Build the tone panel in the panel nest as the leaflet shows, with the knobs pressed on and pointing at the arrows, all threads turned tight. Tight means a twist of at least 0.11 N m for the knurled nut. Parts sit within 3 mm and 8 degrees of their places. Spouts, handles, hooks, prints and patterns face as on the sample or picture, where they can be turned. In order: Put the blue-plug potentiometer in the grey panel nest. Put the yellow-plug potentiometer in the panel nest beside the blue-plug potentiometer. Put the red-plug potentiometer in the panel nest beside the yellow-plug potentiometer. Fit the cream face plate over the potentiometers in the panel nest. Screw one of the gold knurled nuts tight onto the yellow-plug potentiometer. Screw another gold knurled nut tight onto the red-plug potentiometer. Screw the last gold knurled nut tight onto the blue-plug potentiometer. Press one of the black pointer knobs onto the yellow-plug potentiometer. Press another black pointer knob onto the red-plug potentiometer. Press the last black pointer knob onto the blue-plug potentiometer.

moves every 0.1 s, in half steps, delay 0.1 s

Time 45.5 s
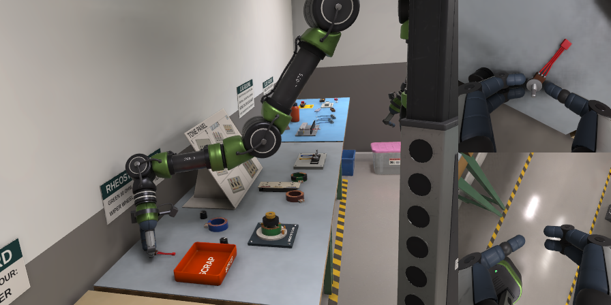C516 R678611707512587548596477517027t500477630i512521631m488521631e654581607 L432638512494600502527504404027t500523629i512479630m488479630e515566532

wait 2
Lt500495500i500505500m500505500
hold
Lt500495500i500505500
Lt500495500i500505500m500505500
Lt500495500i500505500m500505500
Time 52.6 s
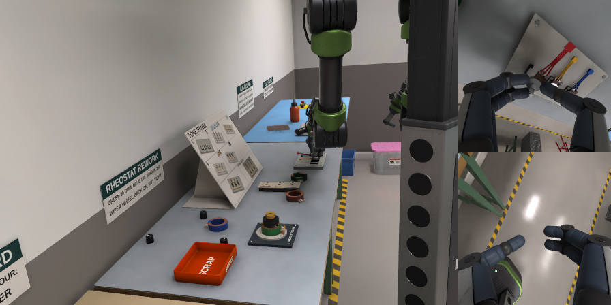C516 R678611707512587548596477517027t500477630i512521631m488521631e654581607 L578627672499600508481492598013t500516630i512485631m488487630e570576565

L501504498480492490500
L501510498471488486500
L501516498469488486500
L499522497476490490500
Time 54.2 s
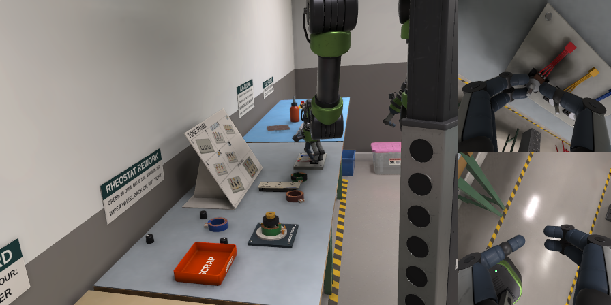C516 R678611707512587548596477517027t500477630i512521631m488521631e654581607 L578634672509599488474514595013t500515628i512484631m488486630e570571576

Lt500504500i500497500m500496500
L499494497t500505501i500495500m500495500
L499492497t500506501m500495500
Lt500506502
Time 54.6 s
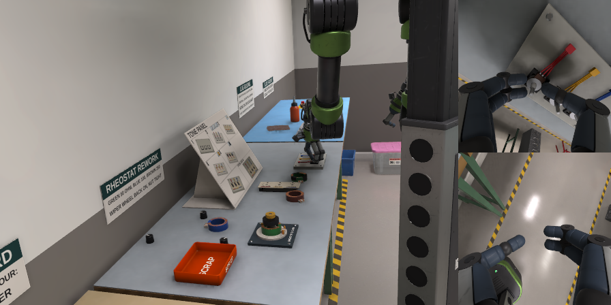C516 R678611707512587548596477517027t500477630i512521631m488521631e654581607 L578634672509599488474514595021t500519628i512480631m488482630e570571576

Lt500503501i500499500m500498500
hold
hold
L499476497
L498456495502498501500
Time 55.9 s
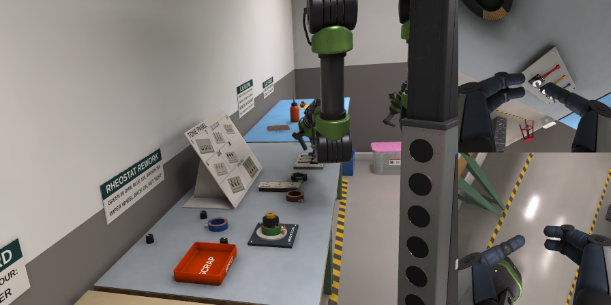C516 R678611707512587548596477517027t500477630i512521631m488521631e654581607 L569619658502594535446472579027t500523630i512478631m488479630e567581543

L422472402525432481500
L418472400514432478500
L423474409508436479500
L433478419505444482500
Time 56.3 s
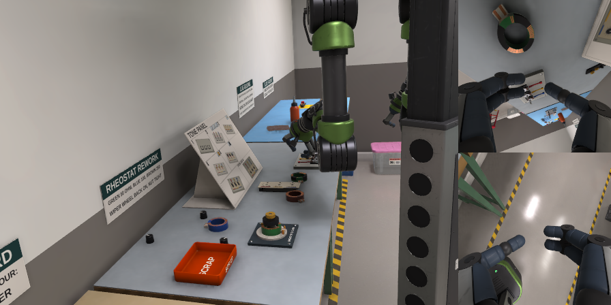C516 R678611707512587548596477517027t500477630i512521631m488521631e654581607 L556614643496588548418470548028t500523630i512478631m488478630e565580523

L450484439505456487500
L464488455505468491500
L480494474
L491496487501492498500
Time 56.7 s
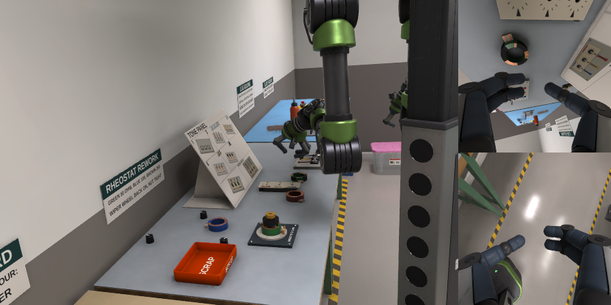C516 R678611707512587548596477517027t500477630i512521631m488521631e654581607 L547611632491586549406476524028t500523630i512478631m488478630e565579515

hold
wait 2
L501500498t500502502i500498502m500498502
Lt500513511i500487510m500487511
Lt500532517i500468517m500468517
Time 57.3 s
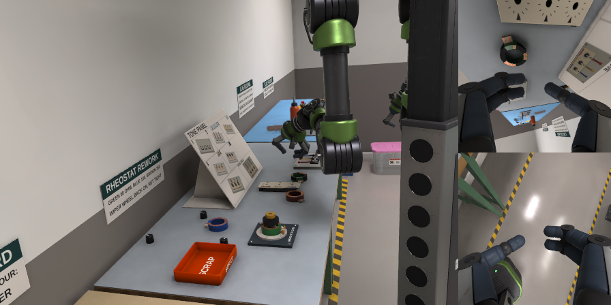C516 R678611707512587548596477517027t500477630i512521631m488521631e654581607 L547611632490587549406476523028t500523630i512478631m488478631e565579515

Lt500543514i500460514m500460514
Lt500537505i500465506m500465506
hold
Lt500510498i500488498m500488498
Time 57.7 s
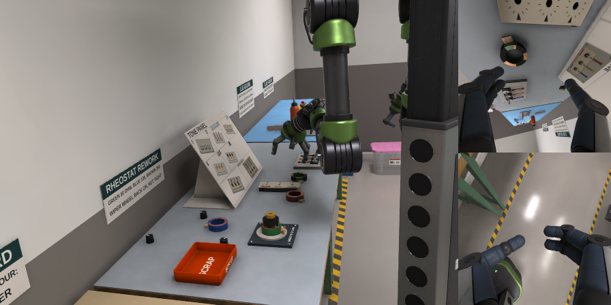C516 R678611707512587548596477517027t500477630i512521631m488521631e654581607 L547611632490587549406476523118t500569647i512434648m488434648e565579515

Lt500504499
hold
R501494498 L499496497
R501484498e500486500 L499486497e500486500
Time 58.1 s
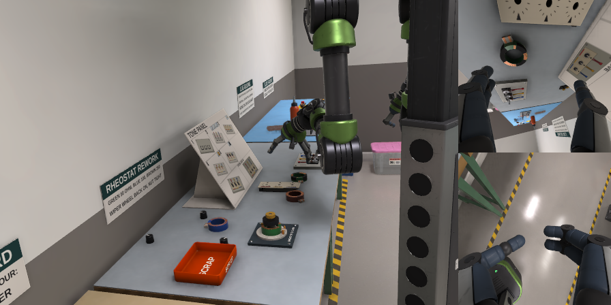C516 R678611707512587548596477517027t500477630i512521631m488521631e654581607 L547611632490587549406476523126t500575645i512427647m488427647e565579515

R501468498e500470500 L499470497e500470500
R501452498e500454500 L501452498e499454502
R499438497e500448500 L501438498e501448503
R499436497e500446500 L501436498e501446503
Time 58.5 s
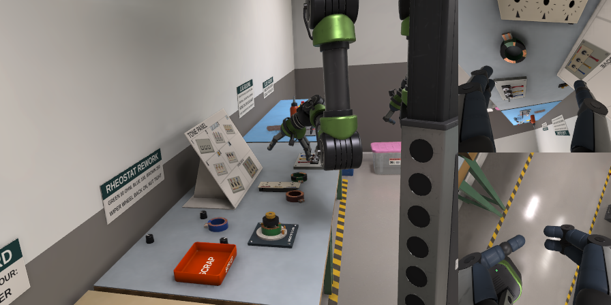C516 R678606707512587548596477517027t500477630i512521631m488521631e654575607 L547606632490587549406476523126t500575645i512426647m488426646e565573515

R499436497e500446500 L501438498e499446502
R501444498e500446500 L501444498e500446500
R501444498e500446500 L501444498e500446500
R501446498e500446500 L499446497e500446500
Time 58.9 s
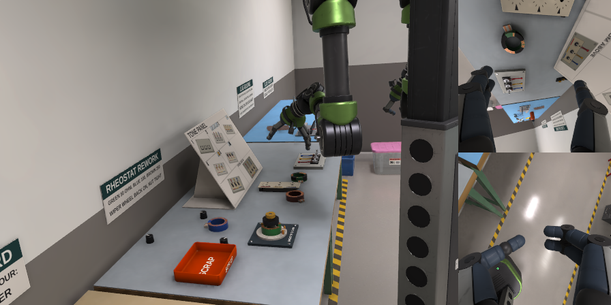C516 R678595707512587548596477517027t500477630i512521631m488521631e654565607 L547595632490587549406476523126t500575645i512426647m488426646e565563515

R499444497e500446500 L499444497e500446500
R499446497e500446500 L499446497e500446500
R499448497e499446497 L499448497e500446500
R501456498e499446497 L501456498e500446500
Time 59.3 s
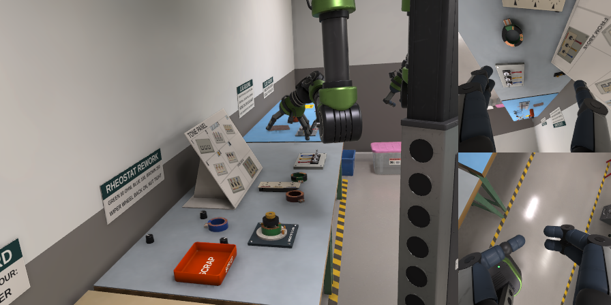C516 R678586707512587548596477517027t500477630i512521631m488521631e654556607 L547586632490587549406476523126t500575645i512426647m488426646e565554515

R501468498e497458496 L501470498e499456497
hold
hold
R500498496
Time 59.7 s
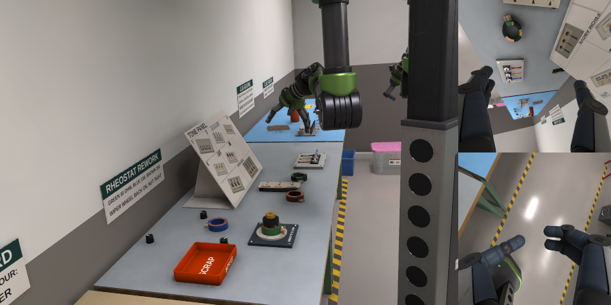C516 R678581707512587548596477517027t500477630i512521631m488521631e654551607 L547582632490587549406476523126t500575645i512426647m488426646e565549515

hold
hold
B501498502
B503491511
B506481524
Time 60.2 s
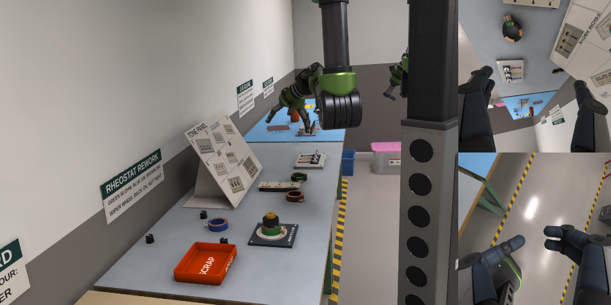C516 R678581707512587548596477517027t500477630i512521631m488521631e654551607 L547582632490587549406476523126t500575645i512426647m488426646e565549515

L502498501 B510470537
B515460549
B519452559
B521446567
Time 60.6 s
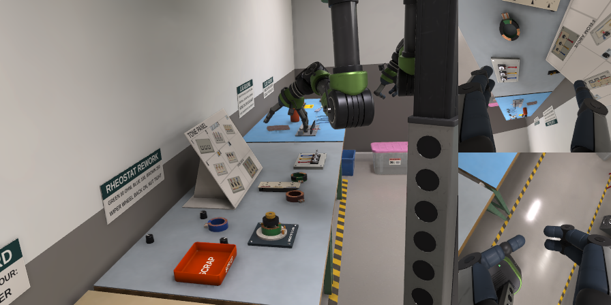C516 R668580721508587550594477526027t500477630i512521631m488521631e655551620 L545581633486586548404476514126t500575645i512426647m488426646e575549520

B523442573
B524440577
B525440577
B524441575
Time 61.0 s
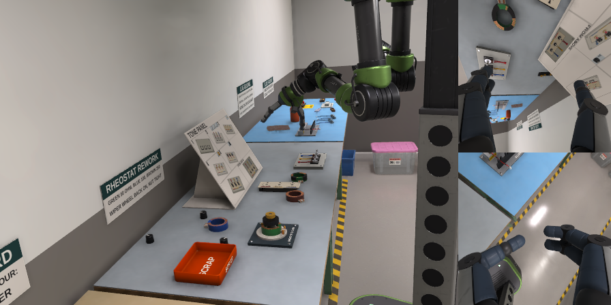C516 R645581750497587550586477545027t500477630i512521631m488521631e652551648 L543581639476587544403476494126t500575645i512426647m488426646e595549533

B522445570
B519450564
B516457555
B513465544
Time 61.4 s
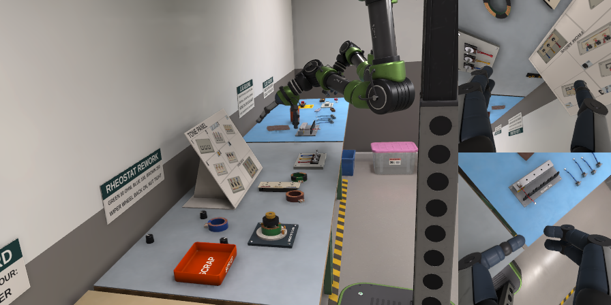C516 R613582776486587547574477563027t500477630i512521631m488521631e642551679 L538581645467587537407476473126t500575645i512426647m488426646e614549554

B509475531
B505486517
hold
hold
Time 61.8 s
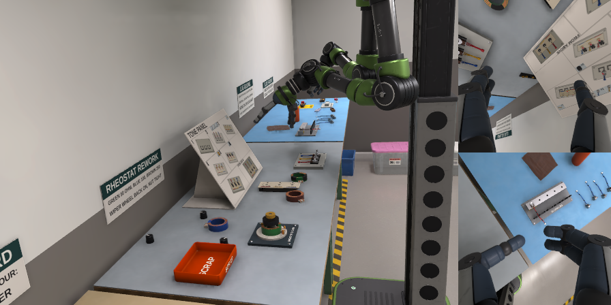C516 R600582783483587546569477569027t500477630i512521631m488521631e638551686 L536581646464587534409476465126t500575645i512426647m488426646e618549559

hold
hold
hold
hold
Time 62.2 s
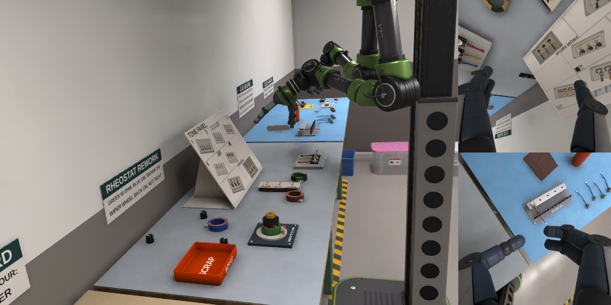C516 R600581781482587547569477569027t500477630i512521631m488521631e638551686 L536581644464587535409476465126t500575645i512426647m488426646e618549559

hold
hold
hold
hold
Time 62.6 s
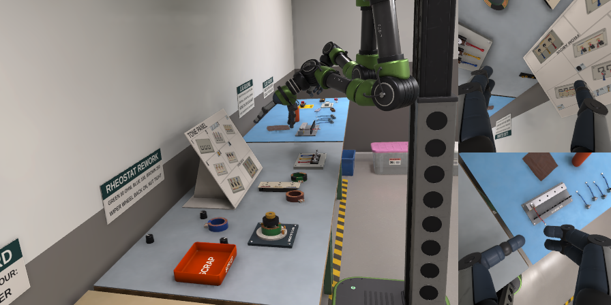C516 R600581782482587546569477569027t500477630i512521631m488521631e638551686 L536581646464587534409476465126t500575645i512426647m488426646e618549560

L502518483501488494500t500492500i500507500m500508500
L500542469503474486500t500488500i500512500m500512500
L498574450505456478500t500488500i500511500m500512500
L498594436505444471500t500489500i500511500m500511500
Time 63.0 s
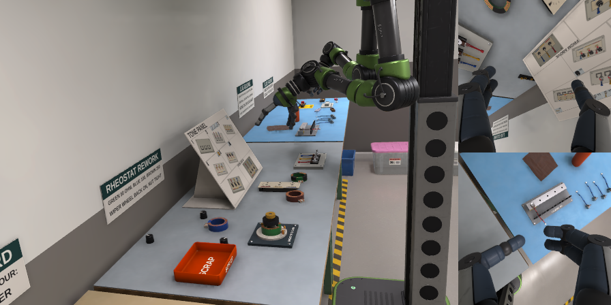C516 R600581782482587546569477569027t500477630i512521631m488521631e638551686 L536586642465588532412481457113t500566646i512436647m488436647e618549560

L498610425504434466500t500489500i500511500m500511500
L496616419499430462500t500489500i500511500m500511500
L493614420492428458500t500489500i500511500m500511500
L492608427487430455500t500499500i500501500m500501500
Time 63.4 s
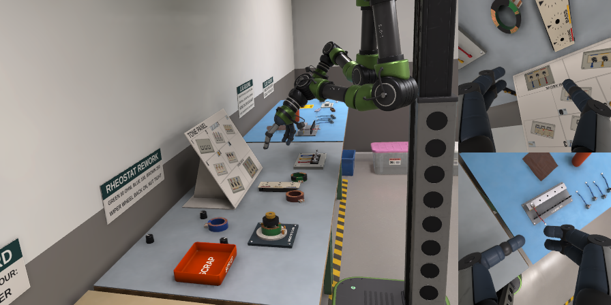C516 R600581782482587546569477569027t500477630i512521631m488521631e638551686 L536602632472593524428496430090t500554646i512447647m488447647e618549563

L490596436482438455500t500494500i500504500m500505500
L491582446480448459500t500501500i500499500m500500499
L493564461483460467500t500495500i500504500m500504500
L497546471485472477500t500498500m500502500
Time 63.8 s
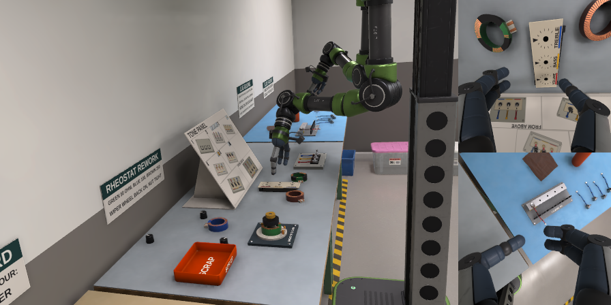C516 R600581782482587546569477569027t500477630i512521631m488521631e638551686 L534621619493599507463504407079t500549646i512451647m488453646e608551576

L498526481t500497500i500502500m500503501
L500512491496494496500t500492500i500506500m500507500
L502502496t500498500i500501500m500502500
Lt500501500m500499500
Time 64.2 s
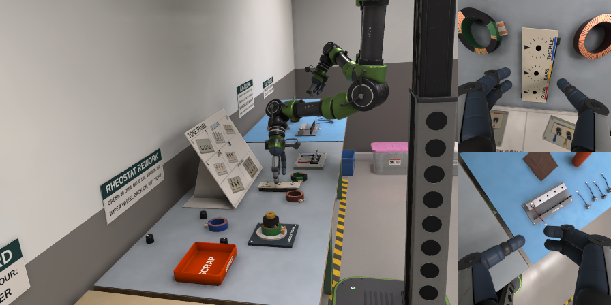C516 R600581782482587546569477569027t500477630i512521631m488521631e638551686 L534626616500600502472502404072t500545646i512455647m488456647e604551579

L501498498500500500500
L501500498
L499510497500498500500
L500520496
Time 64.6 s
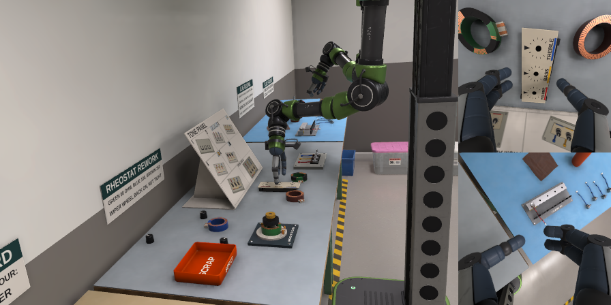C516 R600581782482587546569477569027t500477630i512521631m488521631e638551686 L534626616500600501472502404073t500545646i512455647m488456647e604551579

L500530496500496500500
L500534496
L501532498
L501526498500500500500
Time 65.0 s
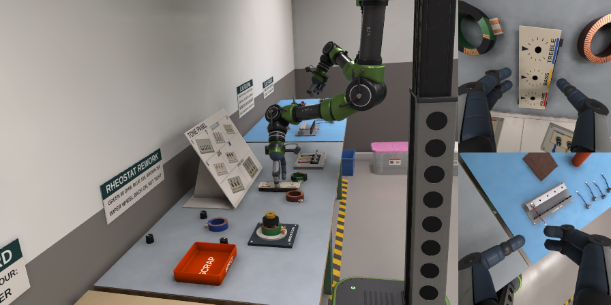C516 R600581782482587546569477569027t500477630i512521631m488521631e638551686 L534632616501600501474501404073t500546646i512455647m488456647e603551580

hold
L501506498
hold
hold
